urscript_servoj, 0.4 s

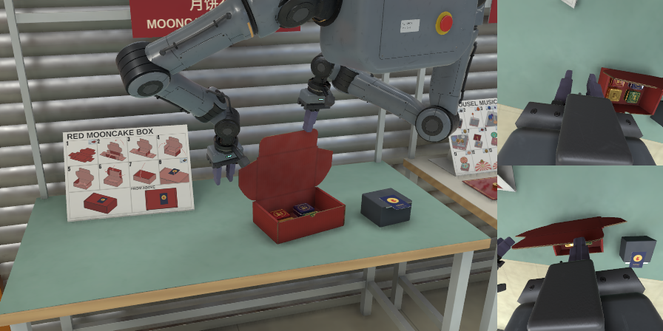R joints -4 0 -27 118 -14 -101 39, 383 -42 306, 22 10 -97, 2 -99 -10, 0. L joints 40 61 -84 113 -33 -43 114, 384 256 191, 35 -7 -93, -1 -100 7, 30. Torso joints 663. Base. Camera -854 798 775, 83 -42 -37, -46 -89 -1
servoj([-0.0747, -0.0071, -0.4760, 2.0682, -0.2364, -1.7696, 0.6866]) # right
rq_move(255) # right
servoj([0.6903, 1.0646, -1.4745, 1.9697, -0.5841, -0.7529, 1.9898]) # left
rq_move(172) # left
set_torso([0.663])
set_base([0.000, 0.000, 0.0000])

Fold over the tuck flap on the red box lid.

servoj([-0.1517, 0.0982, -0.5449, 2.0561, -0.2301, -1.6475, 0.7712]) # right
rq_move(254) # right
servoj([0.6994, 1.0468, -1.4608, 1.9555, -0.6136, -0.7321, 2.0118]) # left
rq_move(254) # left
set_torso([0.662])
set_base([0.000, 0.000, 0.0001])
